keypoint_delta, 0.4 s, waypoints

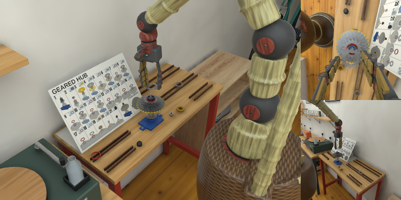R 3 700 1051, 6 100 -3, -86 7 50, 59. Base. Camera 919, 0 60 80, 100 1 0

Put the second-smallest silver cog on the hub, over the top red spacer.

R497534490487501508505497494 B500500500
